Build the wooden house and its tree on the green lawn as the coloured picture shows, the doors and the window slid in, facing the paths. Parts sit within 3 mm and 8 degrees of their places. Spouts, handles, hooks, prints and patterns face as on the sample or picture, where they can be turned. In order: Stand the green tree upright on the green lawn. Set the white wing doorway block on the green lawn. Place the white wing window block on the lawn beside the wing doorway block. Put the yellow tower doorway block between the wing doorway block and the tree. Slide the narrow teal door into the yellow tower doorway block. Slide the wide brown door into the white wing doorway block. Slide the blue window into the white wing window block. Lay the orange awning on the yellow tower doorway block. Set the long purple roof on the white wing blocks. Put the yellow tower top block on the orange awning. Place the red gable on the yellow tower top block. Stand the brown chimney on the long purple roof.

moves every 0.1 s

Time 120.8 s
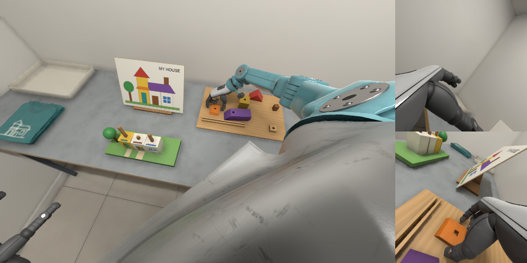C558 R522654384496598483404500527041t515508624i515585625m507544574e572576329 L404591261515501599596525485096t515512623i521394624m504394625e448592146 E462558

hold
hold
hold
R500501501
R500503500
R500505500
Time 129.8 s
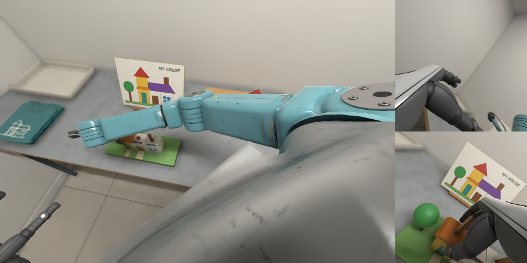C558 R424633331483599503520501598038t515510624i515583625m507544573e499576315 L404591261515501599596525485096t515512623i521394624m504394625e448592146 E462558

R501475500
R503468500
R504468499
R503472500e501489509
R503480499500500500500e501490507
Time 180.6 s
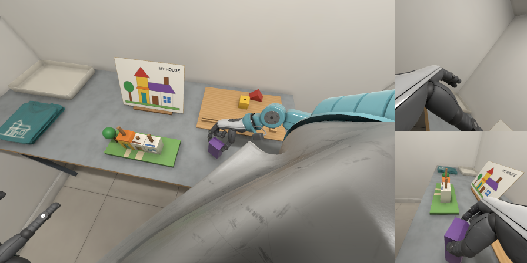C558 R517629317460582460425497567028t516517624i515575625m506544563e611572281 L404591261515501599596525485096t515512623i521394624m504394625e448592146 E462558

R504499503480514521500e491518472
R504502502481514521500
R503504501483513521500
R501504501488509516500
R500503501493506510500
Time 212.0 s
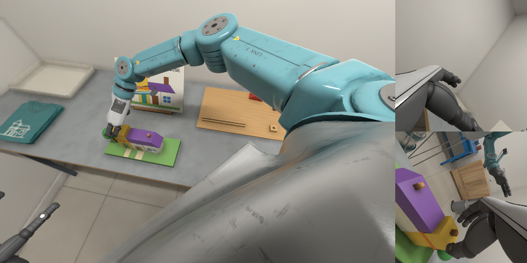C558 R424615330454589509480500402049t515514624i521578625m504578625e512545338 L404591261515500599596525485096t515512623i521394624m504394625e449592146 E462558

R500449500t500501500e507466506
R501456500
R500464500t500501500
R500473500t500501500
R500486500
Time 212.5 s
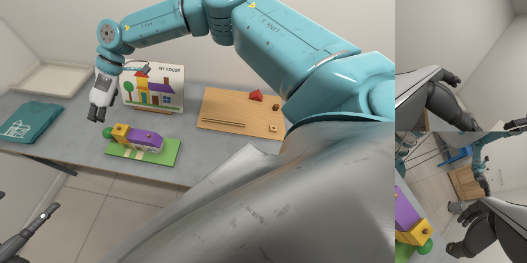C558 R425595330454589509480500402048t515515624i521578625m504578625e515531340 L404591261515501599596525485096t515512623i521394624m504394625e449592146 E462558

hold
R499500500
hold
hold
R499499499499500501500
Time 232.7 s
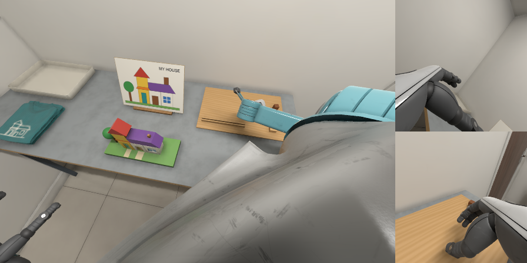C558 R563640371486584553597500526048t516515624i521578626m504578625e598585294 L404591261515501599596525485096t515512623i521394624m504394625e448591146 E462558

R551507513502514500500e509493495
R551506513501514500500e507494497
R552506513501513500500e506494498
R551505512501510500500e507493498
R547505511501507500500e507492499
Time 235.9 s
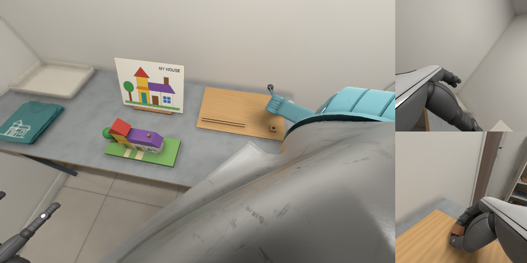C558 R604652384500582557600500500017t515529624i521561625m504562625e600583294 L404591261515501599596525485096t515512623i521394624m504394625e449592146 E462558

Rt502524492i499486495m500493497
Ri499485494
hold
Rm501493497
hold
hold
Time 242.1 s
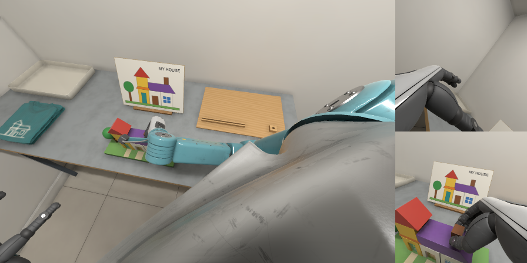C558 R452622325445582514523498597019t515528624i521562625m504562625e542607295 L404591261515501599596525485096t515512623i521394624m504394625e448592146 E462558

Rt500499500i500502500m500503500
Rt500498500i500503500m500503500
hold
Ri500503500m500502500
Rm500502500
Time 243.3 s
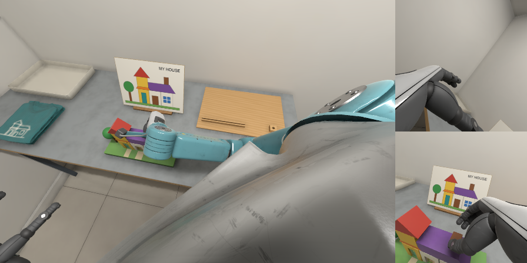C558 R453615327445582514523498597037t515521624i521573625m504573625e541606297 L404591261515501599596525485096t515512623i521394624m504394625e448592146 E462558

R512466527t500496500e500491521
R514468529e502490521
R512471526
R509477521
R507482515
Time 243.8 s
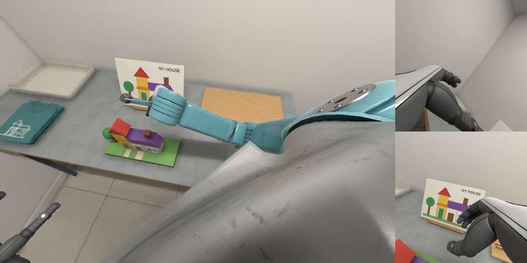C558 R459600340445582514523498597042t515518624i521575625m504575625e541602307 L404591261515501599596525485096t515512623i521394624m504394625e449592146 E462558

R504490508
hold
hold
hold
hold
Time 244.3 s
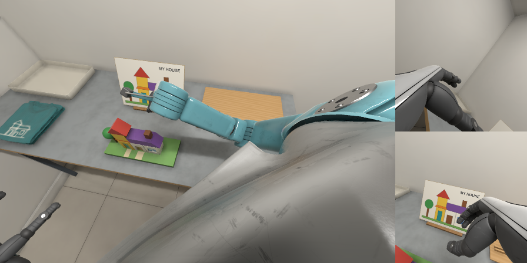C558 R460598341445582514523498597042t515518624i521575625m504575625e541601308 L404591261515501599596525485096t515512623i521394624m504394625e448592146 E462558

hold
hold
hold
hold
hold
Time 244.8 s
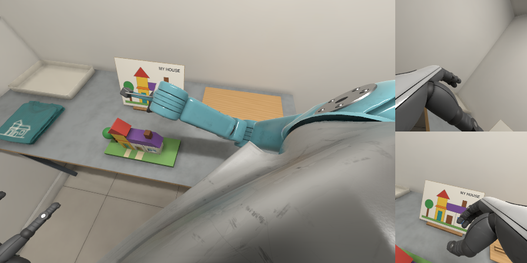C558 R460599341445582514523498597042t515518624i521575625m504575625e541601308 L404591261515501599596525485096t515512623i521394624m504394625e448592146 E462558

done
